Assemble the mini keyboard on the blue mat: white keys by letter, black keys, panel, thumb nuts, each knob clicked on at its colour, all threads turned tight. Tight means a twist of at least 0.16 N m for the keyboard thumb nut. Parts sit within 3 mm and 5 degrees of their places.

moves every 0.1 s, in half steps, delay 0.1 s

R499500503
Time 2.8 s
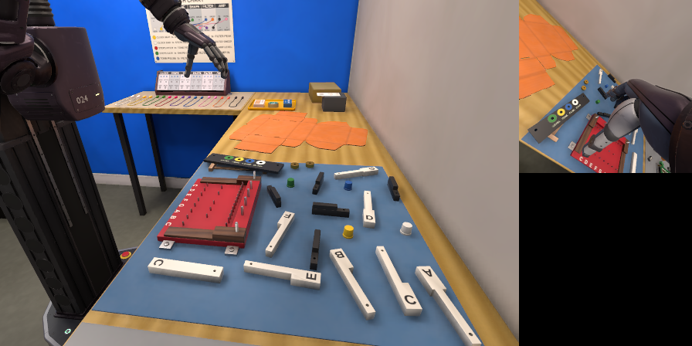C527 R465524437500600500599500488081t513490603i518589604m503590605r489590602l476588586e411456384

hold
Re503496501
Re507488502
R499502503e510482505
Re513480506
Re515476505
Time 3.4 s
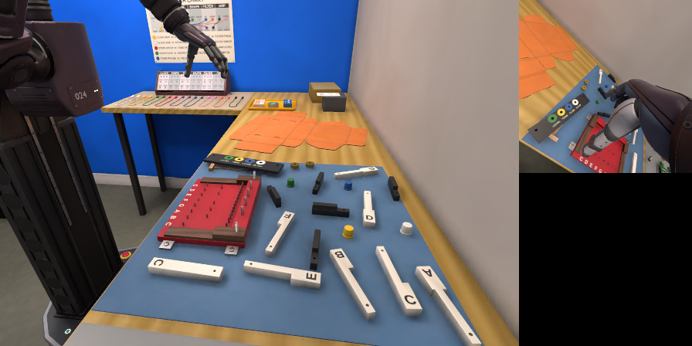C527 R465525437500600500599500488081t513490603i518589604m503590605r489590602l476588586e413453384

Re517474506
Re520472508
Re520472508
Re521472509
Re521474509
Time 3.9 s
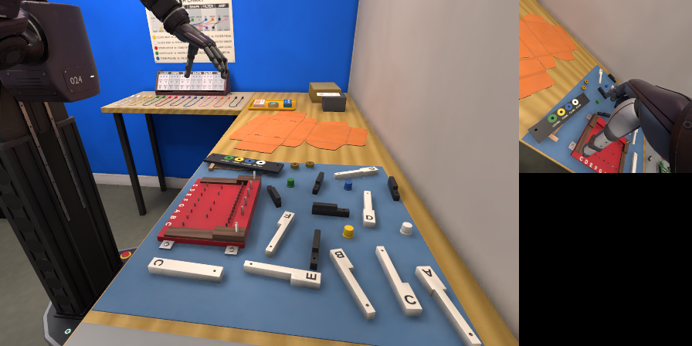C527 R465525437500600500599500489081t513490603i518589604m503590605r489590602l476588586e417446386

Re520476508
R499498503e519480506
Re517484505
Re512488504
R498498501
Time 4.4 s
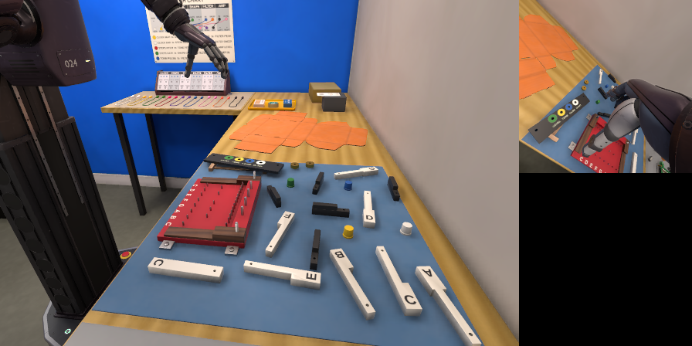C527 R465524437500600500599500488081t513490603i518589604m503590605r489590602l476588586e422442388

Re504494500
hold
hold
R499500503
hold
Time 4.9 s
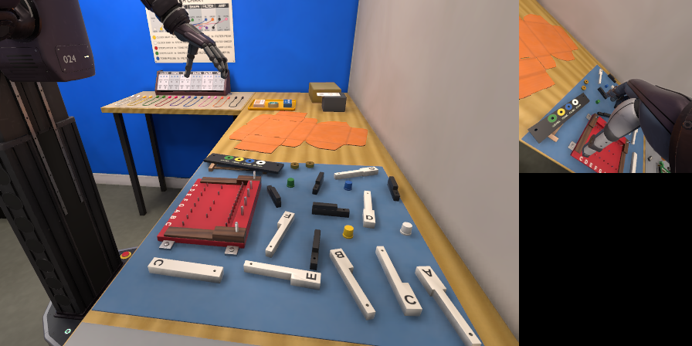C527 R465524437500600500599500488081t513490603i518589604m503590605r489590602l476588586e422441388

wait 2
Rr500495501l500499500
Ri501500500m501500500r500472498l501485506
Ri502500500m502500500r501448478l504459500
Rr502454460l506448478
Rr501476459l504464462
Rr501494478
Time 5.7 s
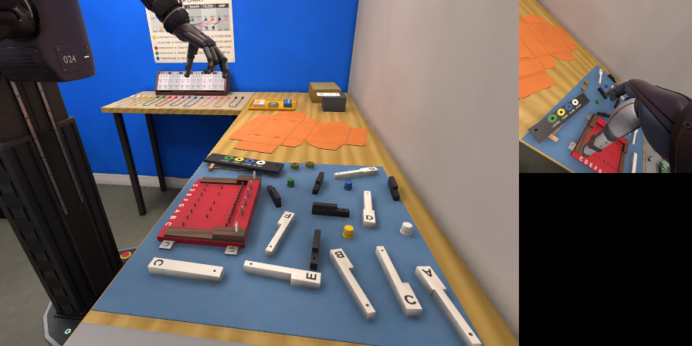C527 R465524437500600500599500488081t513490603i520589604m505590605r491535572l482537576e422441388

Rl500500484
Rr500500496l501500495
R498506494500504500500t500510501i500487501m500489500r500500496l501500496
R496520478500510500500t500512501i500485501m500488500e511524479
R492538456500520500500t500514501i500487500m500488500e517538466
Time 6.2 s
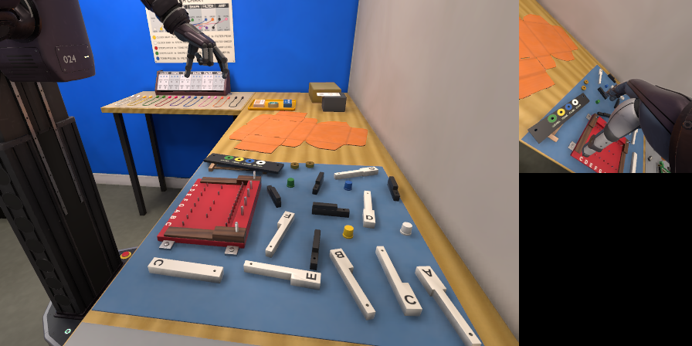C527 R465525436500600500599500487075t513495604i520581606m505584605r492534556l482533551e423442386

R490558433500530500500t500512500i500489500m500488500
R489570419500538500500t500512500i500488500m500488500
R489576412498542501500t500512500i500488500m500488500
R487576413498542501500t500511500i500489500m500488500
R486576411498540501500t500510500i500495500m500492500e510552464
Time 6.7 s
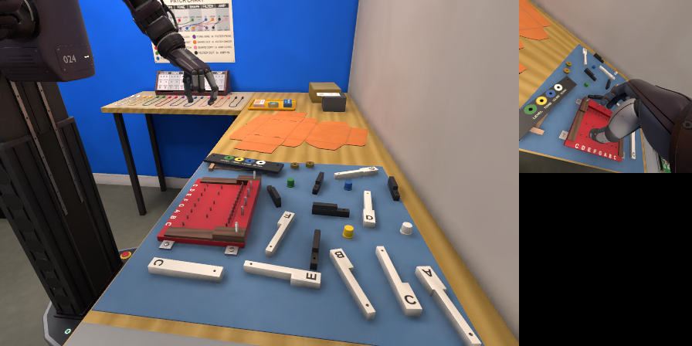C527 R462543415500600500590501456034t513515605i520560605m505563605r492533556l482533550e427455376

R486578411499540498500t500503500i500496500m500495500e508554463
R488576411499540498500t500504500m500497500e505556462
R489576412498542501500t501508498i500494499m500495499r500500499e502562459
R489574412498540501500t500502500i500499500m500498500r500501500e493574447
R489566423498536501500i500501500e487570447
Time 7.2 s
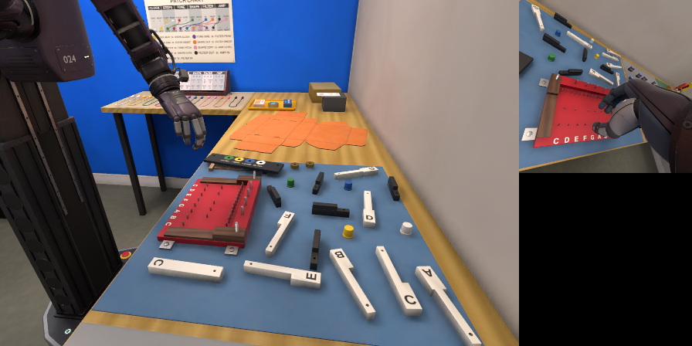C527 R460560395500600500571501430018t513524604i520554605m505556605r492533555l482533550e428470366

R489552440499528498500e488552462
R492534462499518498500
hold
hold
R499498503
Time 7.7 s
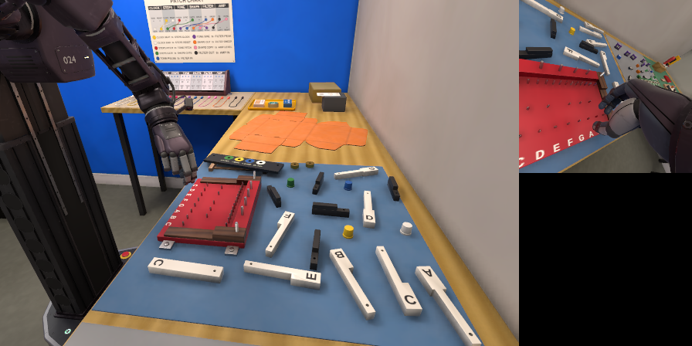C527 R458570384500600500558500419022t513522605i520556605m505556605r492534556l482533550e426478360

hold
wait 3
R498498505
hold
hold
hold
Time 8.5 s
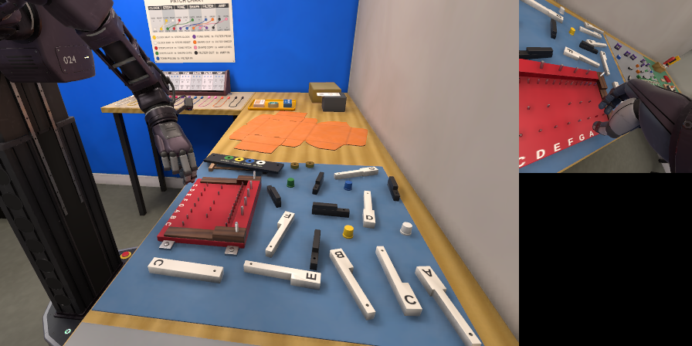C527 R458570384500600500558500419022t513522605i520556605m505556605r492534556l482533550e426478360

B503501500
B511503500
B524507499
B538511498
B549515498
B557517498
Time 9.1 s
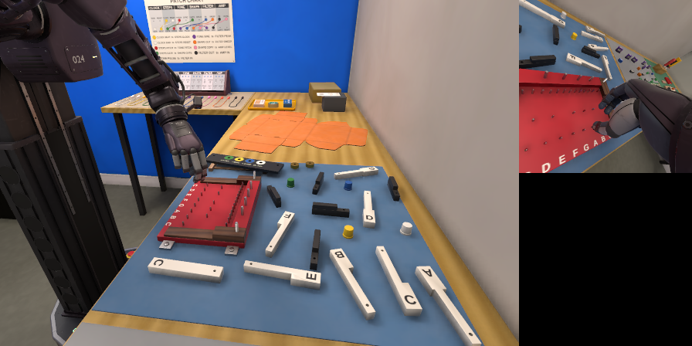C527 R469569386501600500558500419022t513522605i520556605m505556605r492534556l482533550e441478363

B559518498
R498498501 B560518497
R496498500500502500500 B558517497
B551515498
B541512499
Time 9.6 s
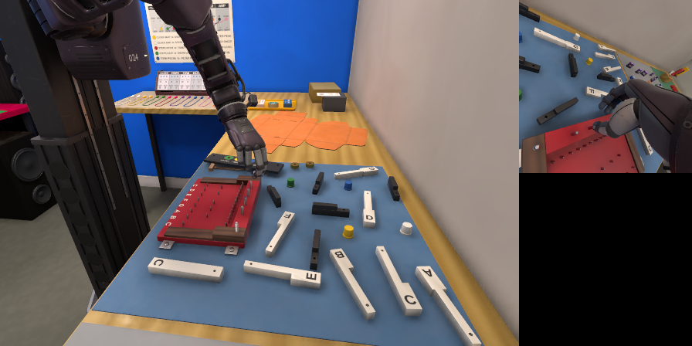C527 R501570390500600500557500418022t513522605i520556605m505556605r492534556l482533550e471478367

B528508499
B515504499
hold
hold
R499498503
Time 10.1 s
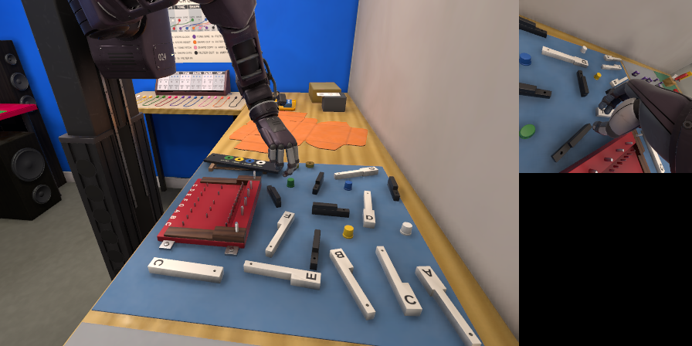C527 R511570391500600500556500417022t513522605i520556605m505556605r492534556l482533550e479477368

hold
hold
hold
hold
R497498499
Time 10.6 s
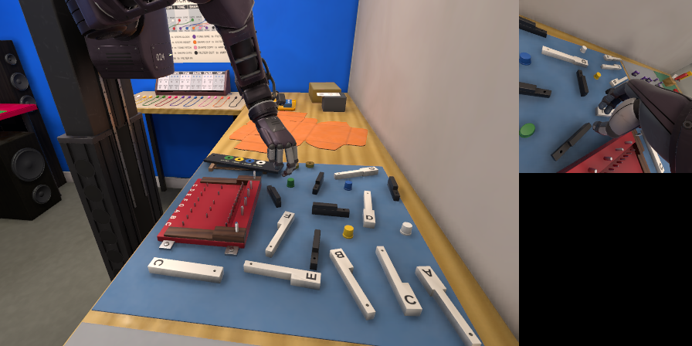C527 R511570391500600500556500417022t513522605i520556605m505556605r492534556l482533550e479478368

R496498489500506500500
R494500472500514500500
R491500450500524500500
R489498432500530500500
R488498423500534500500
